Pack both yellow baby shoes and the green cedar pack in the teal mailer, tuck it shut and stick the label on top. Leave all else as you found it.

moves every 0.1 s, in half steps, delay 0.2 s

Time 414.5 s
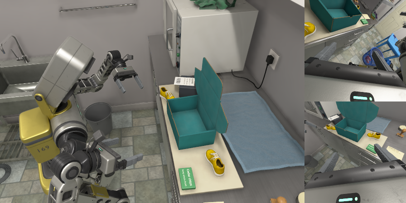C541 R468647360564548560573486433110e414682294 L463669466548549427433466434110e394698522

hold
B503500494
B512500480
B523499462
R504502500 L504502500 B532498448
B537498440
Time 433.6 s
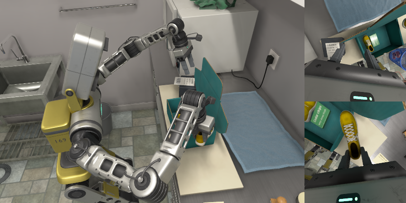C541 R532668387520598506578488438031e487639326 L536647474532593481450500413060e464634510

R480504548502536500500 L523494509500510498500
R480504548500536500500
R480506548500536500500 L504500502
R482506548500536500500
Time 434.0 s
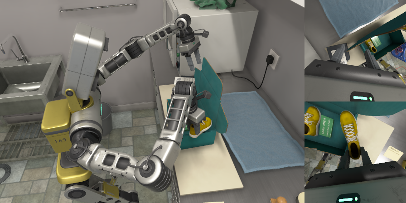C541 R528668396521598502561488422031e489637332 L542645476530593478442500419060e466632505

R485506547500536500500e511480548
R485508547500536500500
R485508547502536500500
R488508539502530500500
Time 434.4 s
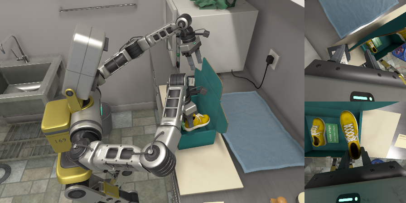C541 R524670406521598495539487409031e492634342 L542645477531593478442500419060e466632504

R491508529500522500500e503486530
Re498486516
hold
R500498500
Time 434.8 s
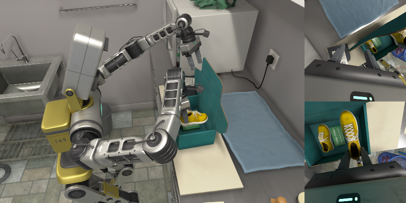C541 R521672414519598491517488402031e494631350 L542645477531593478442500419060e466632504

hold
R500500502500502500500
hold
R500504500500500500500
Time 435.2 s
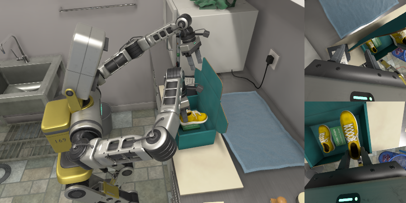C541 R521672415519598491516488402031e494630351 L542645477531593478442500419060e466632504

R502512500
R504530500
R508550501
R508566501
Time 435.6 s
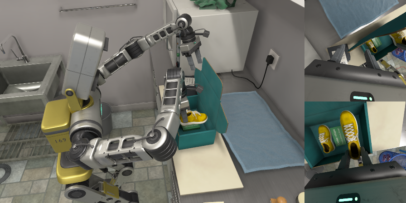C541 R521673415519598491516488402031e494631351 L542645477531593478442500419060e466632504

R504576500
R502576500
R500566500
R500548500
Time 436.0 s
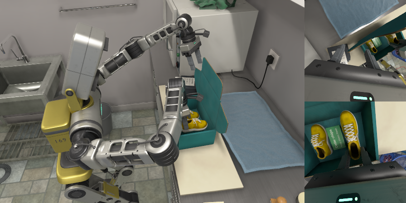C541 R522688415519598491516488402031e496639350 L542645477531593478442500419060e466632504

R498532500
R500518500
hold
hold
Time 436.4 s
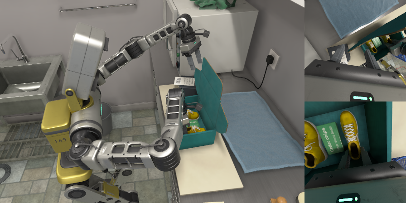C541 R522698415519598491516488402031e497642350 L542645477531593478442500419060e466632504

hold
R500500500
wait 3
R500500500500500500516
hold
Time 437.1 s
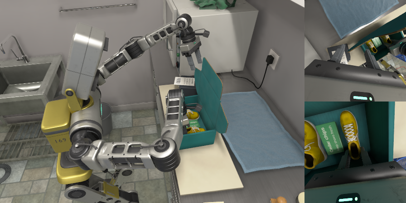C541 R522698415519598491516488402031e497643350 L542645477531593478442500419060e466632504

hold
hold
R500496500
R498488500
R498470502
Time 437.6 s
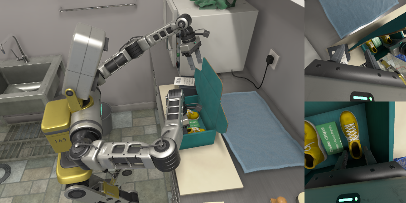C541 R522698415519598491516488402047e497642350 L542645477531593478442500419060e466632504

R496444502500498500500
R494422499502490498500
R493410487506480497500
R499406476509470495500
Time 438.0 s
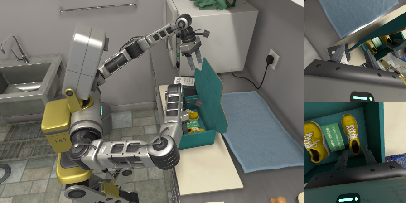C541 R522689416519598492517488402047e497640350 L542645477531593478442500419060e466632504

R508408465509466495500
R519414458509466495500
R533420453509466495500
R546426453509466495500
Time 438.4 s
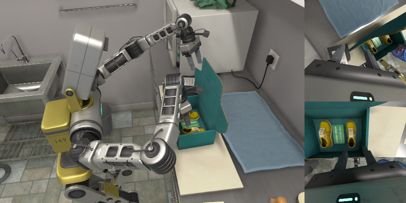C541 R523667409524597504541494409047e491633339 L542645477531593478442500419060e466632504

R559434456509466495500
R569444460509466495500
R579452463509466495500
R582462469509466495500
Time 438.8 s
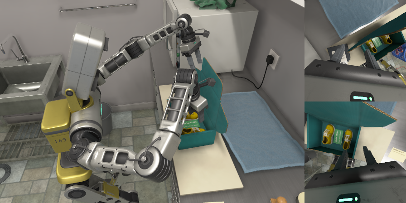C541 R533654400525596515560497420047e489632335 L542645477531593478442500419060e466632504

R581472477509468493500
R570480484507474495500
R551490490504482496500
R530496497502488496500
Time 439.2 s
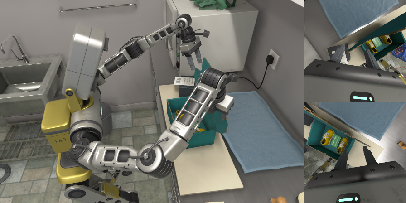C541 R551646393522593528578500437047e491632340 L542645477531593478442500419060e466632504

R514498500
hold
hold
hold
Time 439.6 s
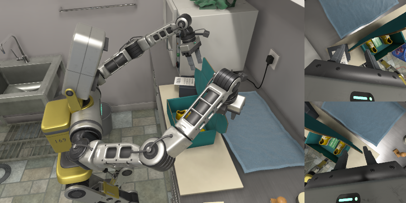C541 R555645393522593531581500442047e492632342 L542645477531593478442500419060e466632504

R500500500500500500513
hold
hold
hold
R500504500 L500502498
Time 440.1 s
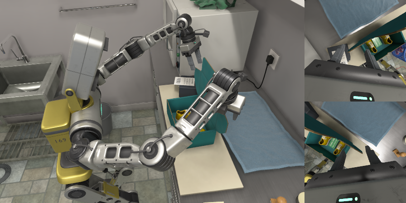C541 R555645393522593531581500442060e492632342 L542645477531593478442500419060e466632504

R502512504 L500510496
R505526507 L505526494500500498500
R509544513500500498500 L511544491
R500548514 L506548487
R477532507 L482532484
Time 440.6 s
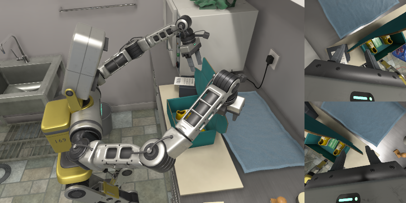C541 R556648394522593531581500442060e492633342 L542647476531592478442501419060e466634506

R457514503e486504462 L462514484
R459504503e487500470 L463504486
R475500505 L477502487
hold
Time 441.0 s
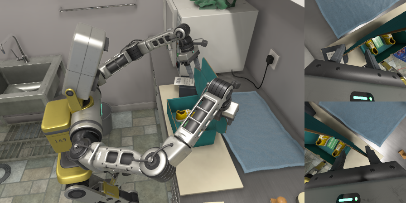C541 R551655396523592530581499442060e491637335 L538655472532592479442501419060e464639513

hold
R500500500
hold
R496500500500504500460 L498500498500498500460
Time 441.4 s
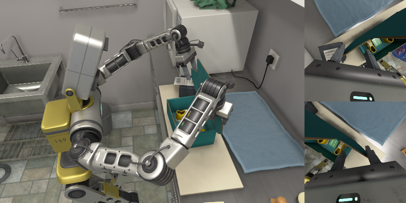C541 R549655396523592531581499442060e491637334 L537655471532592478442501419060e464639513

R490500503500512500460 L491500493500488500460
R481500506500522498460 L485500488500478498460
R475502511500530498476 L480500486500468498500
R475502511502536498500 L478502481498464498460
R481504510502540498500 L484504480498462498490
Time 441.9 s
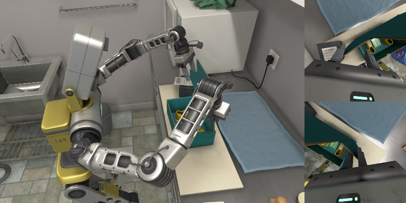C541 R546655397527592528574498433004e489636332 L535655470535592482451501413030e462639515

R485504508502540498500 L491502491500460498495
R487502511502540498500 L493500489498460498500
R488502515502538498500 L494500479498462498500
R493506511504542498500 L497498490496458498500
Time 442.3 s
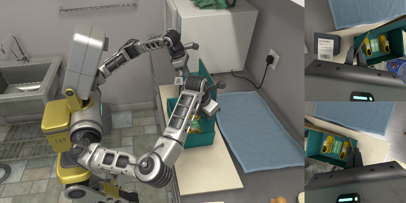C541 R542655400535591521556498417002e489635332 L531656466540591491473502404008e462638515

R492506513504540498500 L497498488494458497500
R494504513502540498500 L498498486494458497500
R492506513503536494500 L496498485495462493500
R485512510504528484500 L489504487496472485500
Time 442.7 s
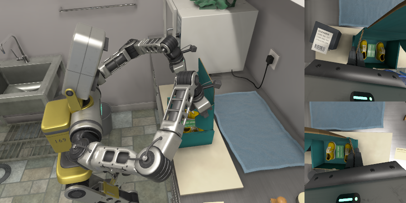C541 R540655403540591513531500405002e489633335 L530656462543590503500503400002e464635511

R477520505503518476500 L481510488499482476500
R472526501504508468500 L473516491501492470500
R470532497502500464500 L471522493504500468500
R472536495502498464500e486514464 L471526493504504466500
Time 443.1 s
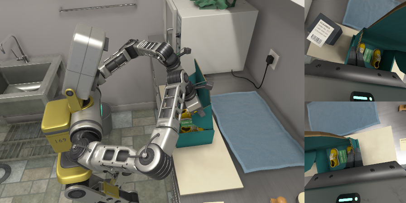C541 R536657405554584507509503400002e488632333 L528658459554583512523499403002e463635513

R474538495502500466500e489512473 L473528493506502468500
R477540493502500466500 L475530493506502468500
R479542494500500468500 L479532494505502470500
R484538496501500476500 L483530494504502478500
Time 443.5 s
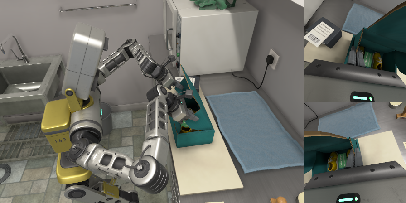C541 R531663404575565511511504401002e485636326 L522664458575564516522498403002e460639519

R490530497500502484500 L487522494502504486500
R496522498
L496506496
hold
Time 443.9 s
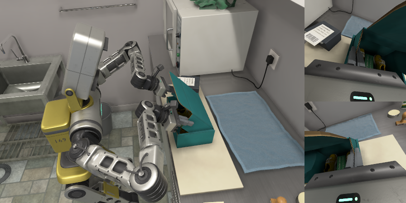C541 R527667404586549513513505401002e486639325 L519669458586548517521497402002e460642520

L498504496
L500500500500500500500
hold
hold
hold
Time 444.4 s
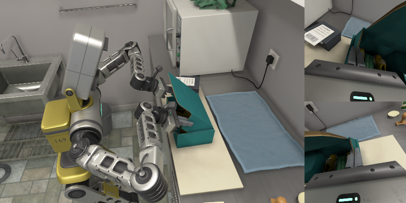C541 R527668404587548513513505401002e486639325 L519669458587547517521497402002e460642520

L502500498500500502514
hold
L500500500
hold
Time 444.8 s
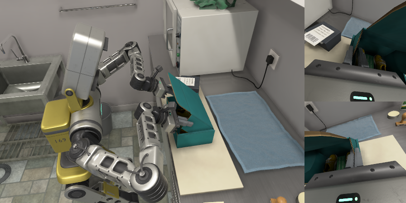C541 R527668404587548513513505401002e486639325 L519669458586547517521497402016e460642520

L498500498
L485494494499502506500
L469486490
L455476489
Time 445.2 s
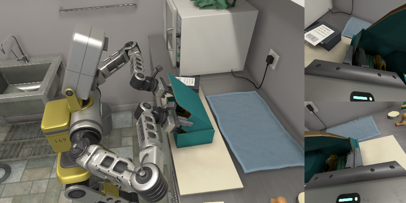C541 R527668404587548513513504401002e486639325 L518669458586548517521497402016e460642520

L452472497498500502500
L469474529493504509500
L491478565488506515500
L500474585486508520500e415514579
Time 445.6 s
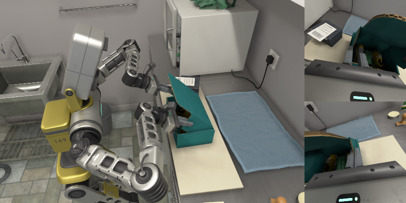C541 R527668404587548513513504401002e486639325 L509663458584552514519496402016e456639523

L505464579485508522500e418506563
L517440548483508524500
L529422513483510524500
L534412484483510522500
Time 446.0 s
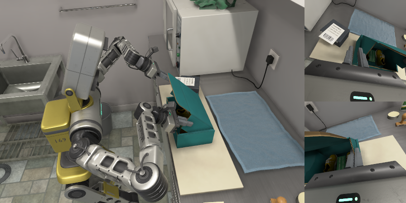C541 R527668404587548513513504401002e486639325 L509656473577564504515488402016e443641534

L534418466485508522500
L529434441483508524500
L523454418483510524500
L515478403483510522500
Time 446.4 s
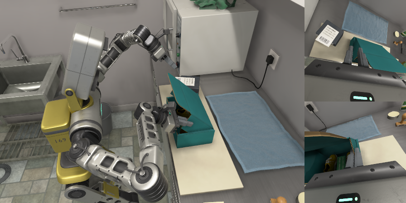C541 R527668404587548513513504401002e486639325 L516637467562577489511477403016e450632525

L508498398486508520500
L499510407488506517500
L492516425490504513500
L487518456493502507500
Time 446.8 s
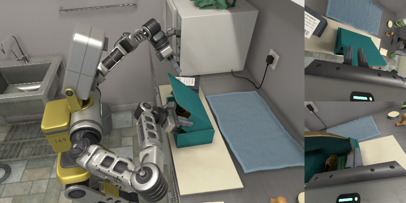C541 R527668404587548513513504401002e486639325 L518635446548584476509468406016e460628511

L486516484
L490510499
hold
hold
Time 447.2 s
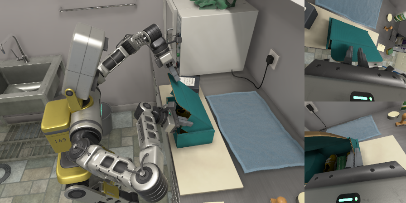C541 R527668404587548513513504401002e486639325 L515638441545585474509466406016e461628509

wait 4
L504500498
hold
hold
hold
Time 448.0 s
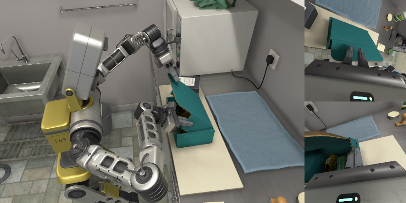C541 R527668404587548513513504401002e486639325 L515638440546585473509466406016e461629509

R502512500497502506514 L500500500500500500484
R498510504
R487500505
R472484503
R456476497 L500500500
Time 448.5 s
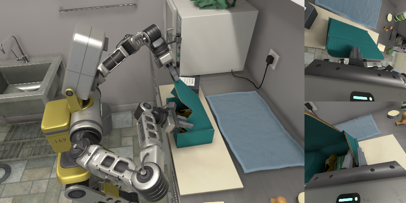C541 R527669405586549512512504401016e487639326 L515638440545585474509466406000e461629510

R453472489500500502500
R473478459501498510500
R496490425502498518500
R513496405501496522500e419536396
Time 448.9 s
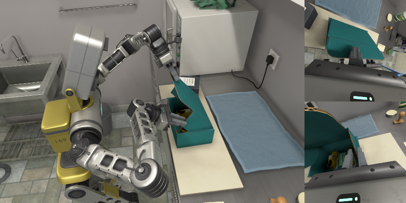C541 R519664404586550512512504401016e486636326 L515638440546585473509466406000e461629510

R523496408503494527500
R550498447503496528500
R579502493503496528500
R593506529503496528500
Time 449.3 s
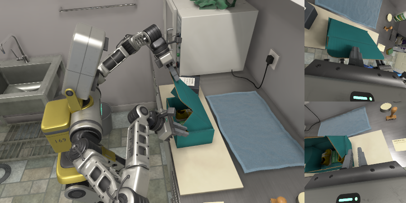C541 R520663386576563515514507401016e471642307 L515638440546585473509466406000e461628510

R594506543503496525500e557480561 L498502500500500502500
R593506549501496522500e560478571 L490508497500500504500
R590506555501496524500 L479518494499500508500
R572512571503496527500 L463534490499500512500
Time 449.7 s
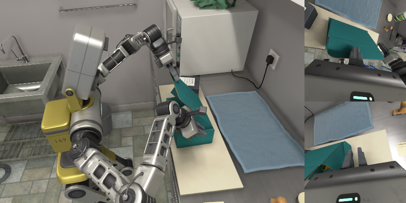C541 R538663389561577519515513402016e478641314 L515638440545585474510466406000e461629510

R548518588503496527500 L453546489498500516500
R517526601503496527500 L451556488498502520500
R492530606503496525500 L455564491498504520500
R478530606503496525500 L461570491496506520500
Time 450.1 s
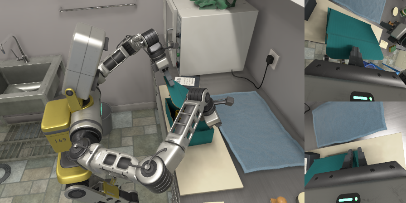C541 R554666403544587523515518403016e491638333 L508644439538588473512466407000e461631511

R474530604503496523500 L464570494496508520500
R478536586502496518500 L470572495498508520500
R483542562500498514500 L476574497498508520500
R492540533 L482574498498506520500
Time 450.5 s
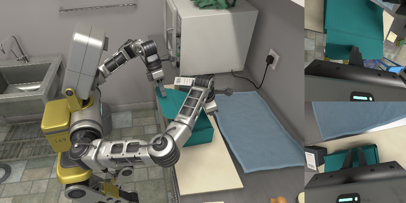C541 R550673428525593526514523404016e498640357 L499660437523592469513466407000e463640515

R497532512502500502500 L486574498498506518500
R500518500 L490572499498506514500
L492570499499504510500
L492568499
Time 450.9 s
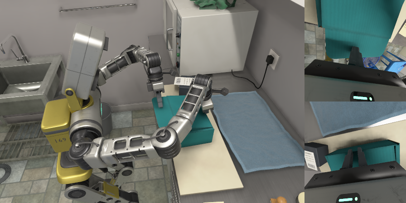C541 R548680434521594527514525404016e499643360 L495676436508594467514466407000e463650517

L492568499
L490572499e495528509
L496566500
L498556500
